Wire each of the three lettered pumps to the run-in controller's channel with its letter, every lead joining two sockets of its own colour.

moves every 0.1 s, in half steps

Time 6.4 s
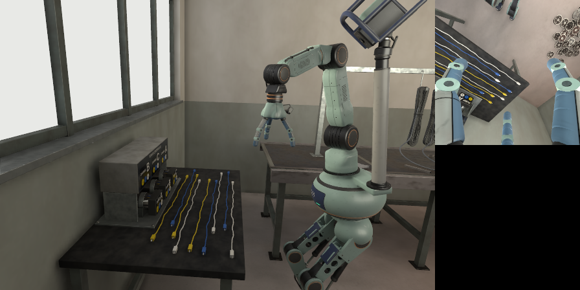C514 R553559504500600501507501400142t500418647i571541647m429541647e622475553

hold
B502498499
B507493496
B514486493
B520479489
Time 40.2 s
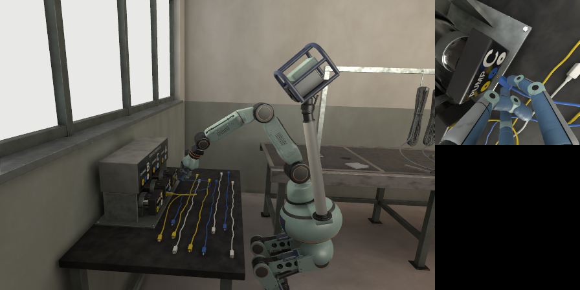C514 R455638603458589517590543497019t500529603i512501648m488502648e559542597

R496502500498498496500
R490502501498498494500
R486502501500498496500
R486502501
R488498501500500498500
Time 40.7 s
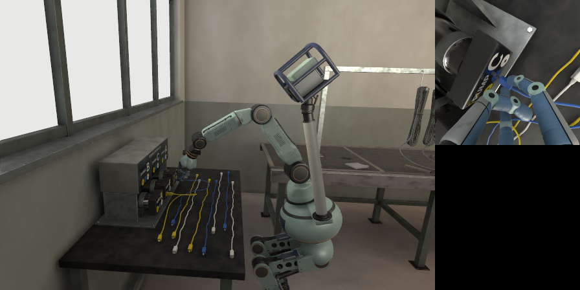C514 R452638603461591516592540498019t500529603i512501648m488502648e556544597

R488496501
R486498501
R484500501
hold
R496502500
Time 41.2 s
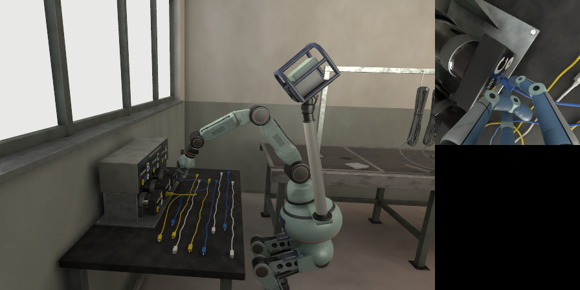C514 R450638603462591516592539498020t500529603i512505649m488505649e554545597

R500502500
R502504500
R502502500
hold
hold
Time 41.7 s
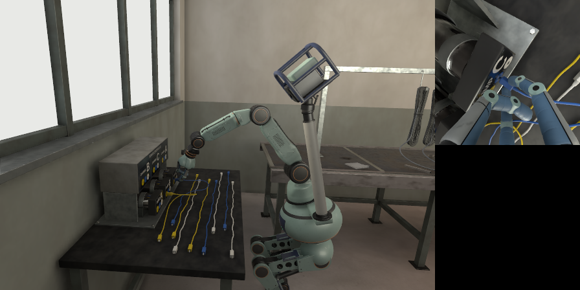C514 R451638603462591516592539498020t500529603i512503648m488504649e554545597

Ri506504500m496503500
Ri511506500m493504500
Ri511507499m490506500
Rt500500499i509506500m493504500
Ri500502500m499502500
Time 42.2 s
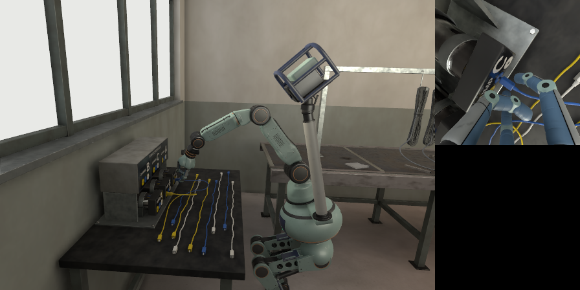C514 R451638603461591516592539498035t500529602i523510648m480509648e554545597

Rt500499500i496500499m503500499
Rt500500501i494499499
hold
Rm501500499
hold
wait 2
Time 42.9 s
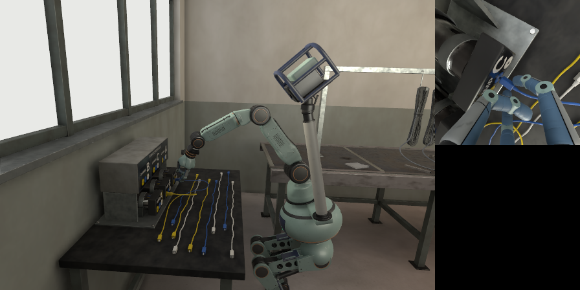C514 R451638603461591516592539498029t500529603i517509647m483509647e554545597

R506502502500500506500
R512504501501498512500
R516504503503498520500
R518506503503498522500
R516506501501498518500
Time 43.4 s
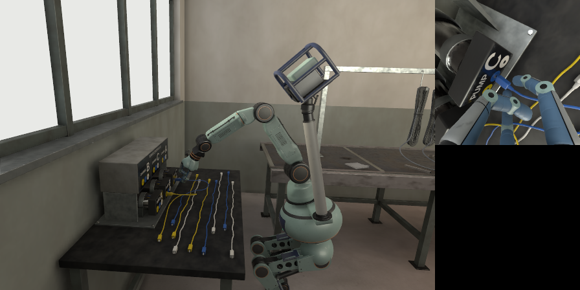C514 R454639604450585517586551499029t500529603i517509647m483509647e560541597

R512506501501498512500
hold
R502502500500500502500
R500500500
hold
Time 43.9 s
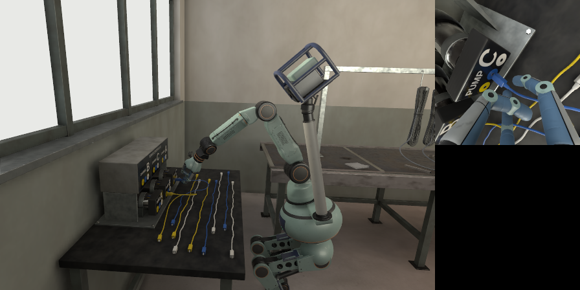C514 R455640604445582516583556500029t500529603i517509647m483509647e562540598

Ri492496500m509496500
Ri487493497m513493497
hold
hold
Ri490495496m509495496
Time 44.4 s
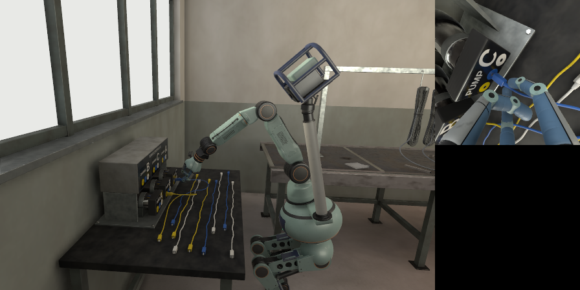C514 R455640604445582516583556500016t500529603i509504646m491504646e562540598

Ri486493494m514494494
Ri482492491m518493491
Rt500500499i479491487m521492488
Ri477492484m523493485
Ri476494484m525494484
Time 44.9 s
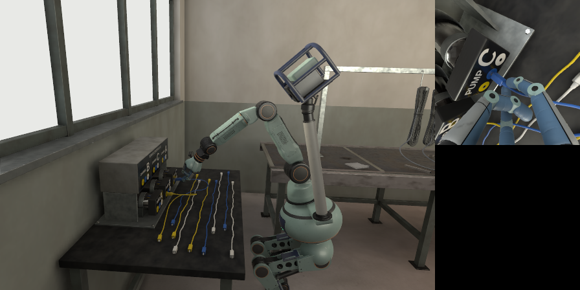C514 R456639604445582516583555500014t500529602i508501646m492501646e562540598

hold
hold
R494502498
R492502497
R486502497
R480502497
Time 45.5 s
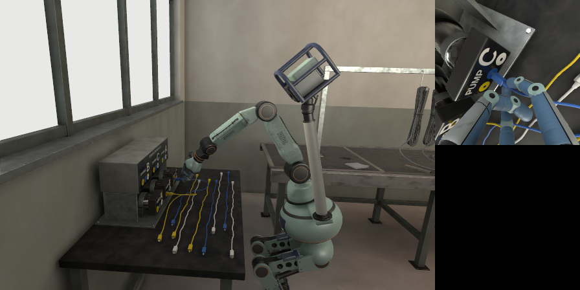C514 R455640603445582517583555500014t500529602i508502646m493502646e562540597

R476502498
R476500500
R474498500
R474498500
R478500501500500500500
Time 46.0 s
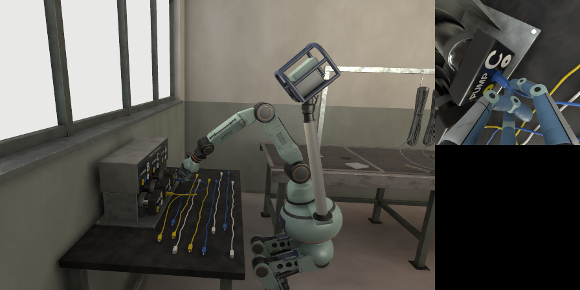C514 R452640603446582517584555500018t500529602i508509647m493509647e559542597

R480500501500500496500
R486502501499498488500
R490504501499498482500
R492504501497500484500
R494504500497500488500
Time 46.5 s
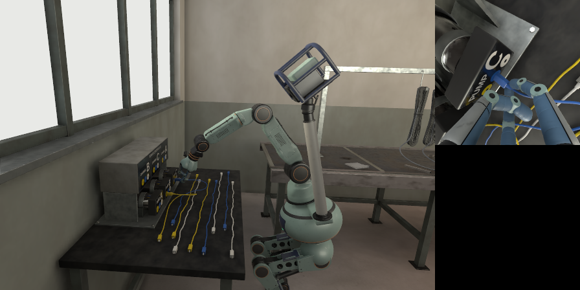C514 R453640603456589516590544500017t500529602i508507647m493507646e556543597

hold
hold
R492502501500500500500
hold
hold
Ri493498495m491505500
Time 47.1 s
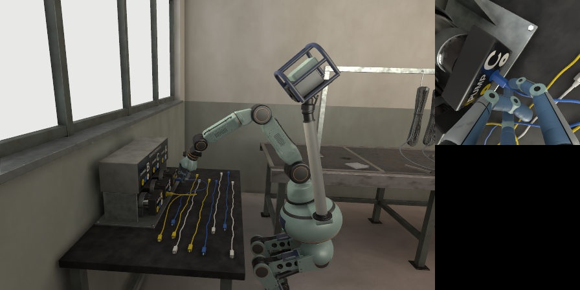C514 R453640603459590515591542500016t500529602i508506646m493506646e556544597

Ri510506499m490506499
Rm490506499
Ri512504499m490506500
Ri508503501m497501501
Ri501500501m500499501
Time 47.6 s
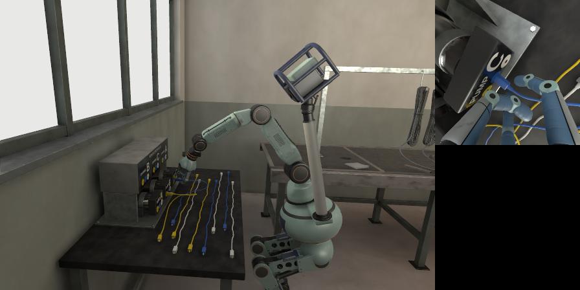C514 R452640603459590515591542500033t500529602i520512645m481512646e555544597

Ri498499502m502497501
Ri497498501
hold
hold
R504494500
R508486499
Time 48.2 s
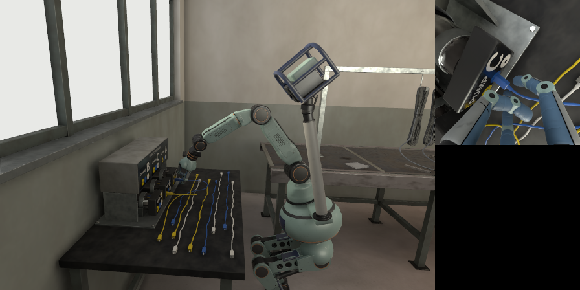C514 R452640603459590515591542500029t500529602i517510646m483510646e556544597

R512476501
R518468503500504500500
R524468506500510500500
R527472510498516500500
R531482516498526500500
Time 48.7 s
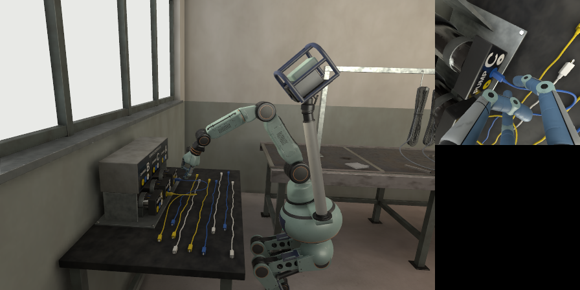C514 R457633604460590518590542493029t500529602i517510646m483510646e562540597

R531490520498532500500
R534496522496534500500
R534496524496536500500
R534498524498536498500
R534498524498536500500
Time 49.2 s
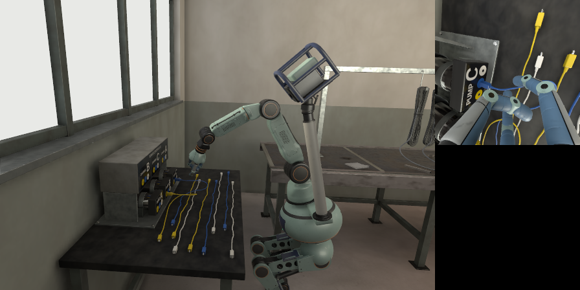C514 R467631611466590527583542464029t500529602i517510646m483510646e567537598

R534496526496538500500
R532498526496536500500
R526500526498536500500
R518500529498536502500
R508502534498536502500
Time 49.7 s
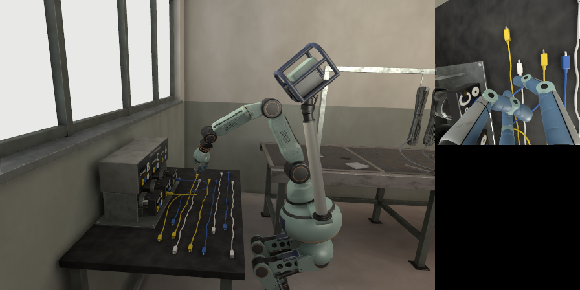C514 R475630618475591534566542437029t500529602i517510646m483510646e569536598

R500504538498536502500
R495506540498536500500
R493506541498536502500
R493506541498536502500
R493504541498536502500
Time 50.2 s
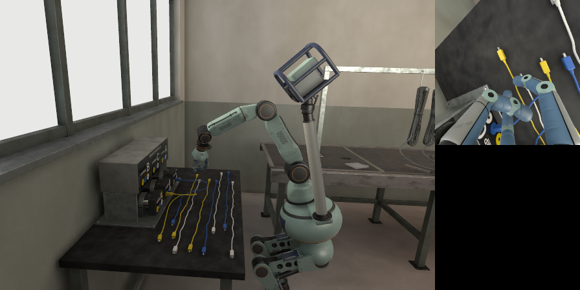C514 R474632629486591539540541418029t500529602i517510646m483510646e562540600

R491506541498536502500
R491508541500536504500
R492512535500536504500
R496516526500534502500
R497520518500532502500
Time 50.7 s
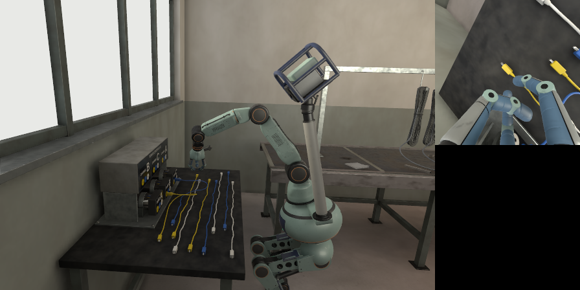C514 R472634639498591541509541409029t500529602i517510646m483510646e554545603

R499524510500528502500
R500520504500520502500
R500512500500512502500
R500506500
hold
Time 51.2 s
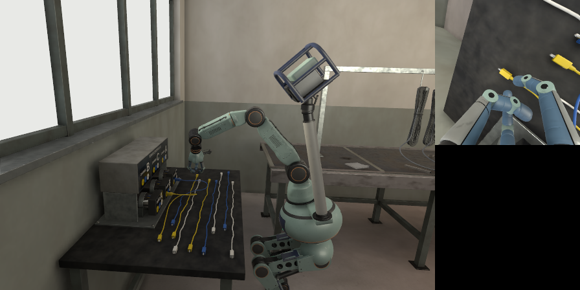C514 R472639640503591541494541409029t500529602i517510646m483510646e551548604

hold
hold
hold
R501508508
R501518516
R502526524498500500500
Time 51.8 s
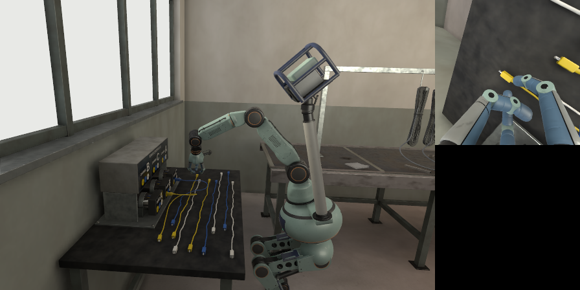C514 R472641642503591541494541409029t500529602i517510646m483510646e550549605

R500528526
R501524520
R501520510
R500514504
R500510502
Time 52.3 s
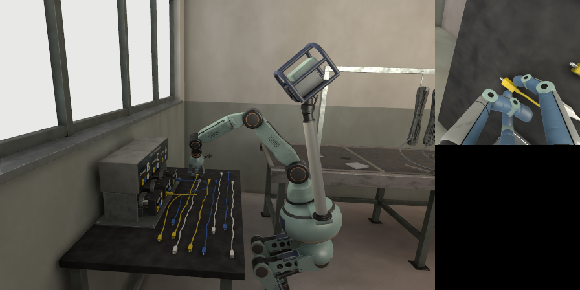C514 R473647646503592540494540409029t500529602i517510646m483510646e548551606

hold
hold
Ri500499500
hold
hold
Ri487493498m513492498
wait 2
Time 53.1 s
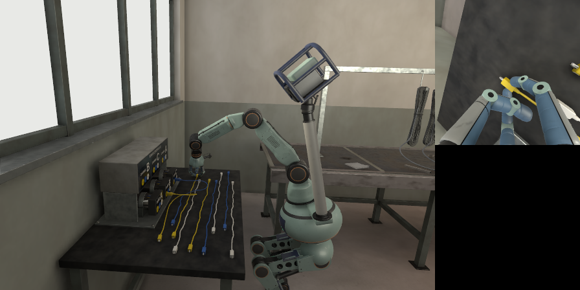C514 R473647646503592540494540409021t500529602i513505647m488506647e548551606

Ri484493494m516493494
Ri480494491m520493491
Rm519495491
Ri481497492
Ri481498492
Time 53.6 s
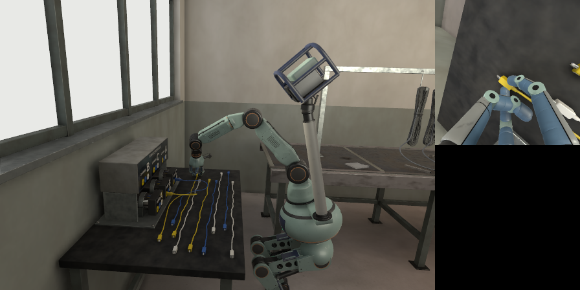C514 R473647646503592540494540409019t500529602i512501648m488501648e548551606

hold
hold
R500494500500498500500
R500486500
R500474496500494500500
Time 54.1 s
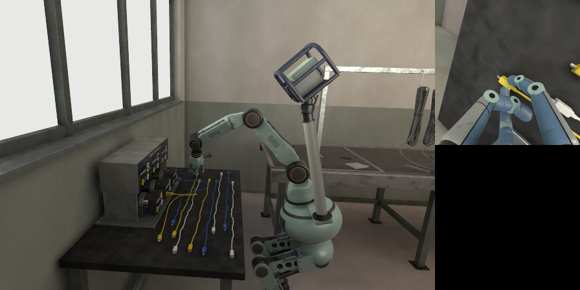C514 R473646646502592540495540409019t500529602i512502648m488501648e549550606

R499464492500488500500
R499454486502480498500
R499448480502472498500
R498446474500468498500
R498444472500466498500
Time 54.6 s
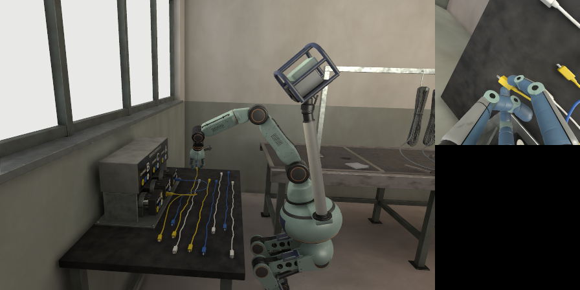C514 R472633642495591540514541410019t500529602i512501648m488501648e556544604

R498446468502464500500
R498448464502464500500
R498450462502466498500
R498452462502466498500
R497460458500464500500
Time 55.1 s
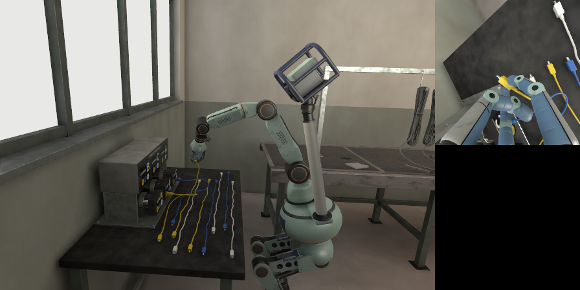C514 R471619632483591538543542420019t500529602i512501648m488501648e565538601

R497470454500464500500
R497482448502464498500
R496494446502466498500
R496506442500466500500
R494514444500466500500
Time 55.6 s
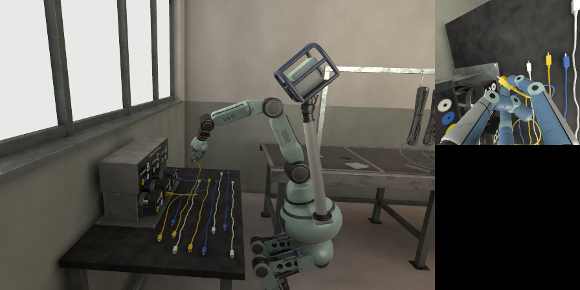C514 R470616618472591532567542439019t500529602i512501648m488501648e571535599

R490522447502466500500
R489528449502464500500
R487534451500464500500
R485536453500464500500
R485540455502466500500
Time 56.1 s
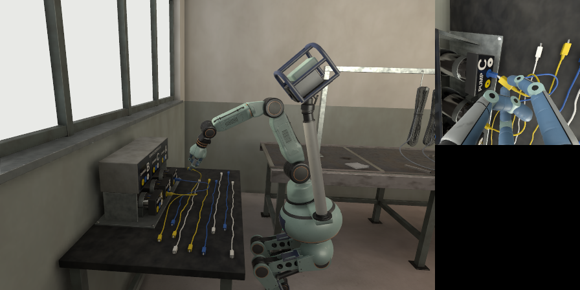C514 R466623604463590522583543465019t500529602i512501648m488501648e570535597

R485540457502466502500
R482540463500466502500
R476540473500466502500
R473538486502470500500
R472532494502476500500
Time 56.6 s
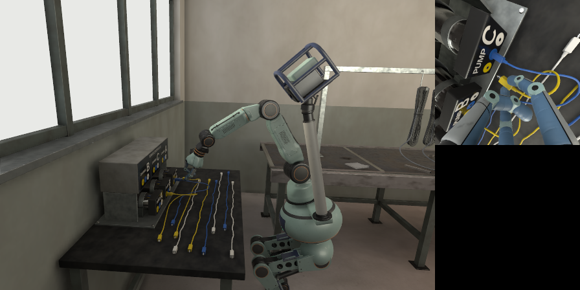C514 R460634595458590512590543493019t500529602i512501648m488501648e564538596

R472522500500486500500
R476512502498492502500
R484504501
R492500501500500500500
R496500500
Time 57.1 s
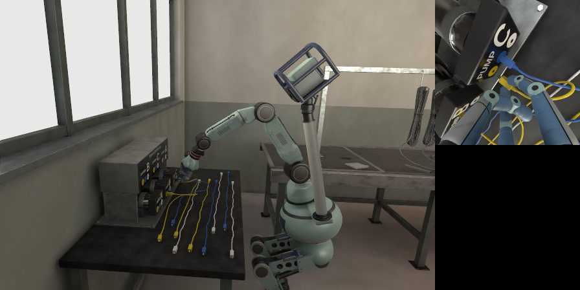C514 R455637595457590508590544499019t500529602i512501648m488501648e560541596

hold
hold
hold
hold
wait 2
R494502500500500502500
